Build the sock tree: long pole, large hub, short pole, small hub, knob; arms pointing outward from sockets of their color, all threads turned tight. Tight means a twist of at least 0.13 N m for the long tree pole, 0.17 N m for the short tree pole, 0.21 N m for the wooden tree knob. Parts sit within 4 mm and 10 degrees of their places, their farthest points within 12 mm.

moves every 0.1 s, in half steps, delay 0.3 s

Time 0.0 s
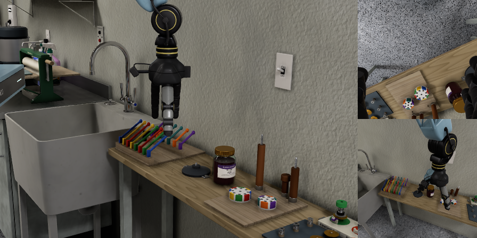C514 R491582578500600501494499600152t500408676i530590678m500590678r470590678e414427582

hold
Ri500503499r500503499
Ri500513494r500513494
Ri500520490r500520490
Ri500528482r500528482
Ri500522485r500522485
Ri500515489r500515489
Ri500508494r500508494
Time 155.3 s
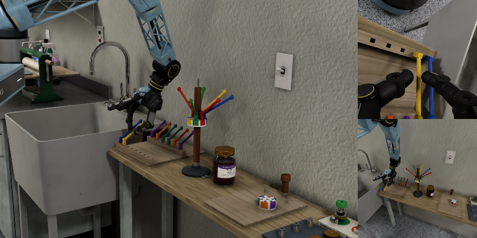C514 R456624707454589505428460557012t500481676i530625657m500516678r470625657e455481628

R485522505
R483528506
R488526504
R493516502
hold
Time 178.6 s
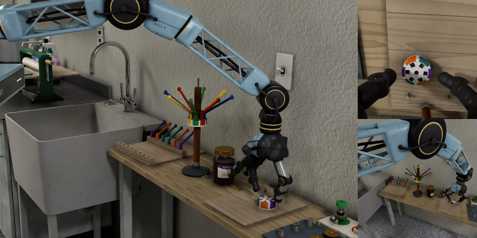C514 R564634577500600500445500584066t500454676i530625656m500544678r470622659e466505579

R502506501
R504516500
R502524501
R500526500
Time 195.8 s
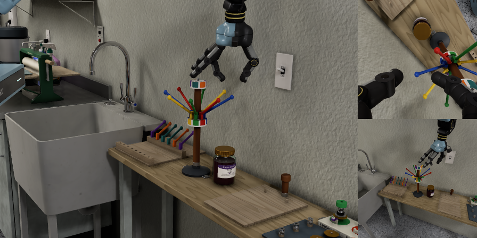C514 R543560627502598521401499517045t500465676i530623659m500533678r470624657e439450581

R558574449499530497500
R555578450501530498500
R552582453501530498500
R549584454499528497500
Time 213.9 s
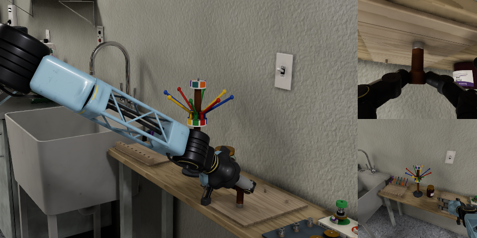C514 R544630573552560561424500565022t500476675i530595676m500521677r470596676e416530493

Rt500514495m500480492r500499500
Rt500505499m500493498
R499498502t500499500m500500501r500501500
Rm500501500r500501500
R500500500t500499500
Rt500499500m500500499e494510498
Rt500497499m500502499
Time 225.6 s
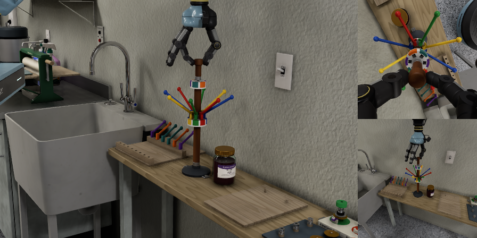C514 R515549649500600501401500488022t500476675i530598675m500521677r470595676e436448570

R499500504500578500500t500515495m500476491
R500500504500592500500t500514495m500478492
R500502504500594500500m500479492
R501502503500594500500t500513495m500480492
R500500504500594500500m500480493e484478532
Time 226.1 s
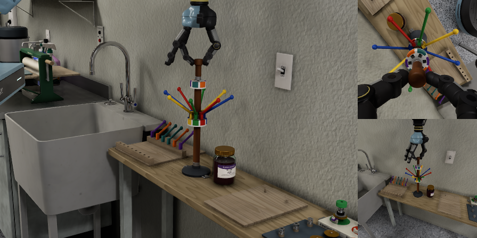C514 R515549650500600501401500516022t500476675i530598675m500521677r470595676e435445573

R500502504501594498500t500513496
R501502503501592498500m500481493
R503502503500592500500t500513496m500482493
R503502503500592500500
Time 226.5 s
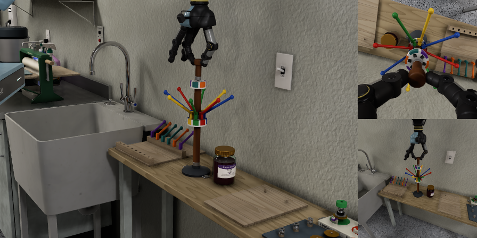C514 R515549650500600500435500576023t500475676i530598675m500521677r470595676e431440581

R504502501501592498500
R504502501501594498500e489488530
R504502501503594499500
R504502501502592501500
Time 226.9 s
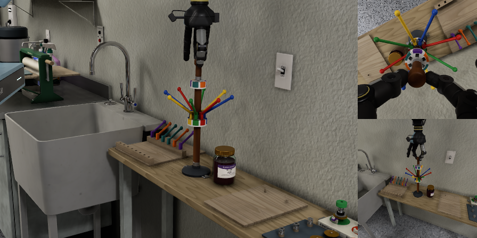C514 R515549650500600500499500600023t500475676i530598675m500521677r470595676e428436589

R504502501500592500500
R504502501501594498500
R503502499501594498500
R503502499501592498500
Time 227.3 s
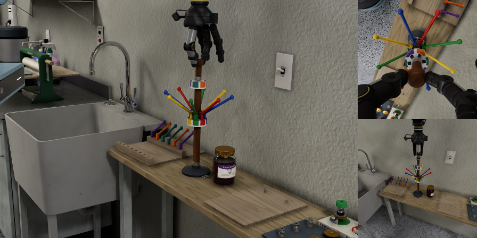C514 R515549650500600500563500577023t500475676i530598675m500521677r470595676e425433596

R503502499501592498500
R503502499501592498500e491496524
R503502499500592500500
R501502496500594500500
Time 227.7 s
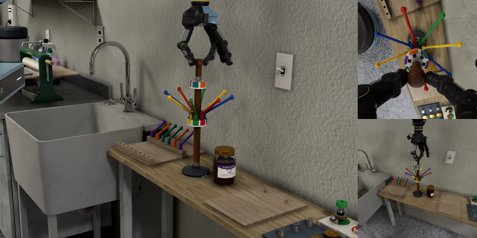C514 R515549650500600499598500518023t500475676i530598675m500521677r470595676e422431603

R501502498501594498500
R501502498499592497500
R501502498499592497500
R499502497500594500500
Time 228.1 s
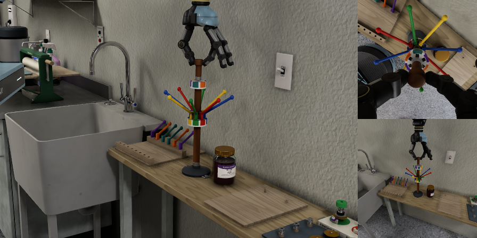C514 R515549650499600500587501451023t500475676i530598675m500521677r470595676e420430609

R499502497500594500500
R499502497500592500500e491498524
R498502499499592497500
R498502499499592497500
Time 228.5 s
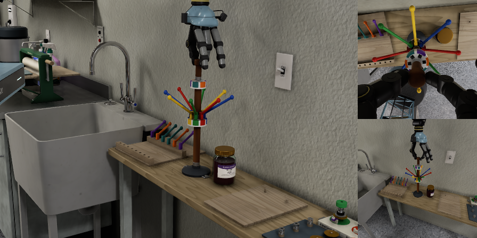C514 R515549649499600500535501406023t500475676i530598675m500521677r470595676e418430615

R498502499498592499500
R498502499500594500500
R498502499500594500500
R497502501500592500500e493504525
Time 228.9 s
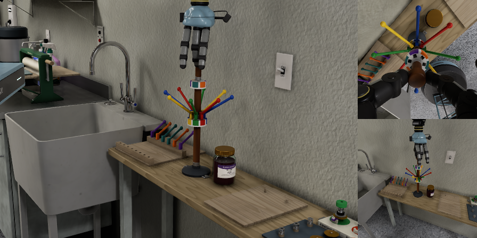C514 R515549649500600501467501406023t500475676i530598675m500521677r470595676e416429621

R499502502500572500500
R498500499498536499500
hold
hold
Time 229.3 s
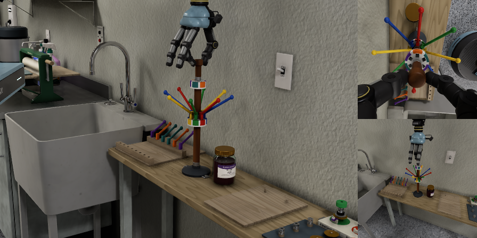C514 R515549650500600501414500449023t500475676i530598675m500521677r470595676e414430627

hold
R500502500500502500500t500507498m500491497
R500502500500506500500t500501500m500499500e498502512
R498502499500506500500t500499500m500501500e496504518
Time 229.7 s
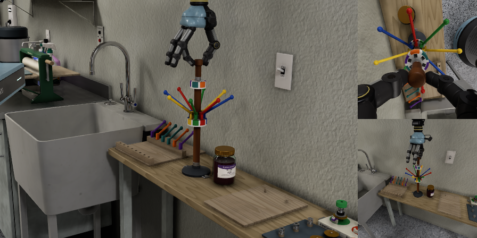C514 R515549650500600500407500463023t500475676i530598675m500521677r470595676e413430629

R498502499500504500500t500499500e496504516
R500502500500500500500t500499500m500501500e499502508
R500502500500488500500t500499500e502500501
R500502500499456502500t500496500m500504500
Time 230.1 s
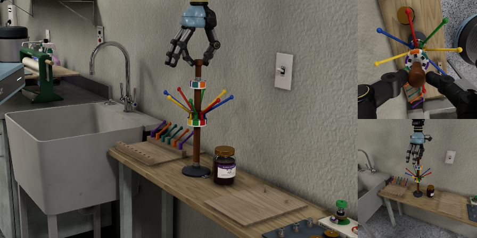C514 R515549650500600500406500467026t500474676i530598675m500522678r470595676e412430631

R501500498499426502500t500495500m500504500
R503498497500410500500m500503500
R503498499500408500500t500499500i500511494m500502500r500512494
R502500501499408502500i500516491r500519489
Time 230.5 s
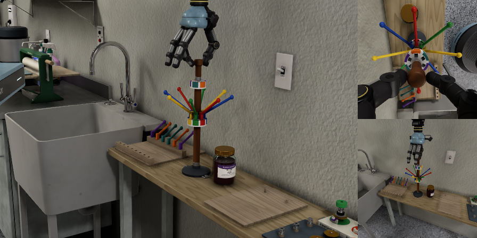C514 R515549650500600500415500447030t500471676i530598675m500525678r470595676e413430631

R501500503499408502500i500515490m500501500r500520488
R500500500502408501500i500511492m500501500r500516489
R498498499502408501500i500510492r500512491
R500500500500408500500i500511491r500509493
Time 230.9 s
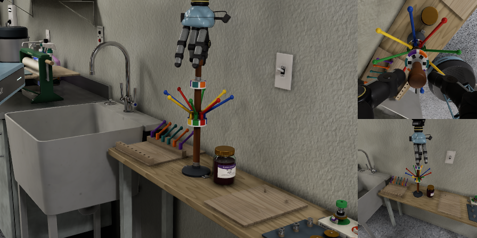C514 R515549650499600500468499405035t500469676i530609669m500527678r470607670e415430625

R502500501499408502500r500506495
R500500500499408502500
R501500498500408500500
R498500499500408500500r500501499
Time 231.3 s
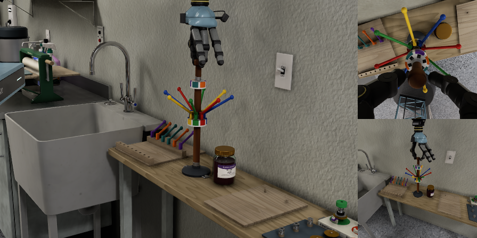C514 R515549650500600500536500407035t500469676i530621660m500528678r470622659e417429619

R499500502499408502500e511502464
R500500500499408502500
R501500498499408502500
R498500499502408501500
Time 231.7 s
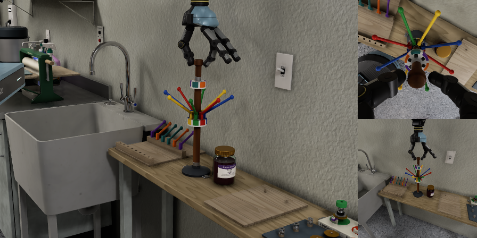C514 R515549650500600499588500452035t500469676i530624657m500528678r470624657e418430613

R499500502502408501500
R501500498499408502500
R501500498499408502500
R500500500500408500500
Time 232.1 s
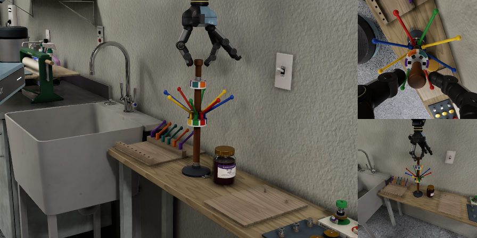C514 R515549650500600500598500519035t500469676i530624657m500528678r470625657e421430606

R500498500500408500500
R500500500500408500500
R500500500500408500500
R500500500500408500500e516514463
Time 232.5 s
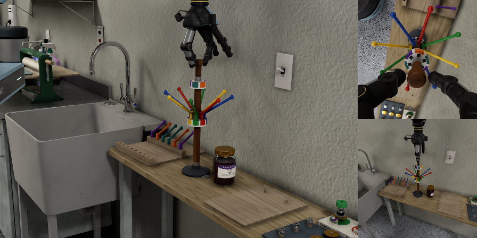C514 R515549650501600500563500578035t500469676i530624657m500528678r470625657e423432599

R500500500499410502500
R501500498499410502500
R500500500500408500500
R500500500500408500500
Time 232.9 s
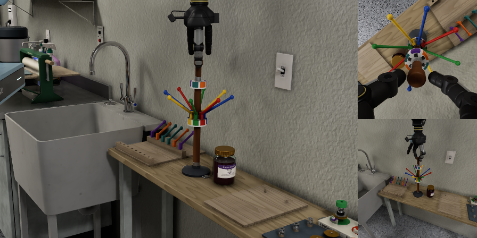C514 R515549650501600500499500600035t500469676i530624657m500528678r470625657e426434592

R500500500500408500500e518522462
R502500501500408500500
R500500500500408500500
R498500499498408499500
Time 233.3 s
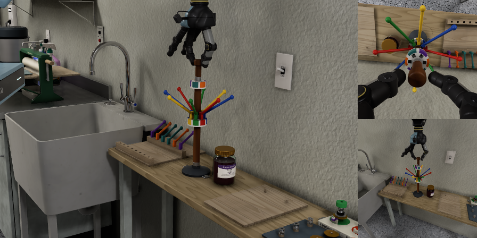C514 R515549650500600500435500576035t500469676i530624657m500528678r470625657e429437585

R500502500498408499500
R500500500500410500500e527538457
R500500500499414502500
R503500499500422500500
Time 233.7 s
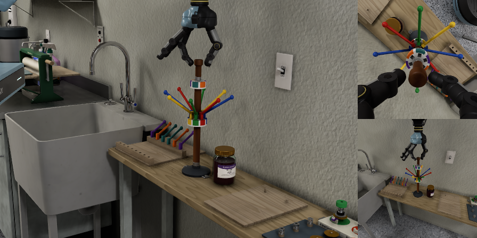C514 R515549650501600500401500517035t500469676i530624657m500528678r470625657e433442577

R499500502500450500500e511522481
hold
hold
hold
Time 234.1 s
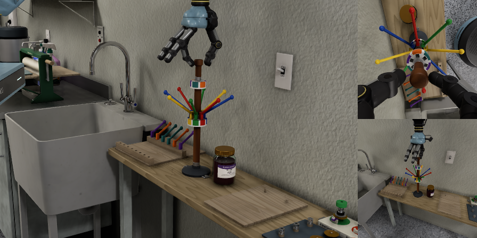C514 R515549650500600501410500457035t500469676i530624657m500528678r470625657e437449570

R499500502500504500500t500502500m500499500
R501500503500508500500t500506500m500495500
R502500501500510500500
R500500500500516500500t500506500
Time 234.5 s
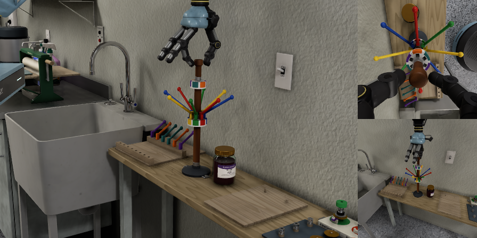C514 R515549650500600500411500455035t500469676i530624657m500528678r470625657e438451568

R498500499500544500500t500506500m500501500
R499500502500572500500t500505500m500501500
R499500502500588500500t500501499m500497499
R500500500500592500500t500505498i500497503m500489497r500497503
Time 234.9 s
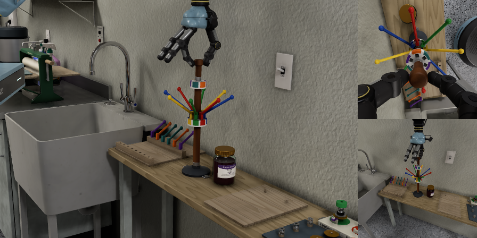C514 R515549650500600500406500466027t500475676i530624657m500525678r470625657e438450569

R500500496500594500500t500509496i500493506m500482494r500493506
R499498497500594500500t500513495m500481493r500493506e482474530
R499498497500594500500i500492506r500492506
R499498497500594500500t500513495i500492506m500483494r500492506
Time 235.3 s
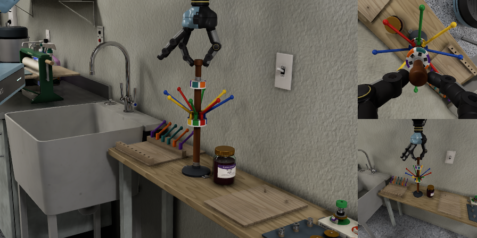C514 R515550650500600500405500530024t500477676i530623658m500524678r470624658e434444576

R496498499500594500500i500492506r500492506
R496498499500592500500i500492505r500492505
R496498500500592500500t500512496i500492505r500492505
R496498500500594500500t500513495i500492505r500492505e484486530
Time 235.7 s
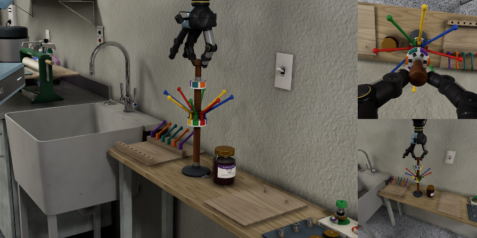C514 R516550650500600500447500585022t500477676i530614666m500523677r470614665e431439583

R495498502500594500500i500492505r500492505
R495498502501592498500t500512496i500493504r500492505
R496498505501592498500
R496498505500594500500
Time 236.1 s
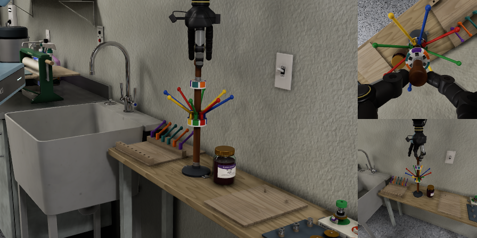C514 R516550649500600500515500599022t500477676i530605672m500522677r470605671e427435591

R498498506502594501500
R498498506502594501500i500498501r500500499
R498498506501594498500e489492528
R499498508501592498500
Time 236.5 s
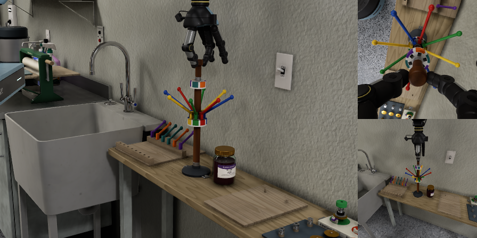C514 R515550649500600500575500566022t500477676i530599675m500522677r470598675e424433598

R499498508501592498500r500497501
R500500506501594498500
R502498507501594498500
R502498507501592498500
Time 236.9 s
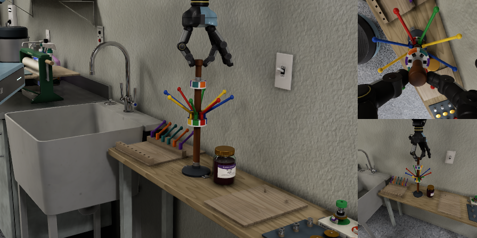C514 R515550649500600500600500502022t500477676i530598676m500522677r470598675e422431604

R504500508501590498500
R504498506501590498500
R505498504501590498500
R505500504501588498500
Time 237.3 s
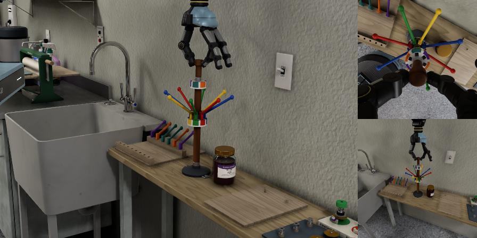C514 R514550649500600500578500437022t500477676i530598676m500522678r470595676e419430611

R505498504501588498500t500513495i500499500e493500523
R506498502501590498500
R506498500501590498500
R506498500499590497500i500498501
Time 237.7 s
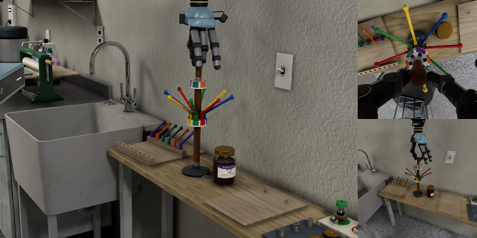C514 R514550650499600500522500402022t500477676i530597676m500522678r470595676e417429618

R507498498498590499500
R505498498501590498500
R503498497501586498500
R504498495498556499500
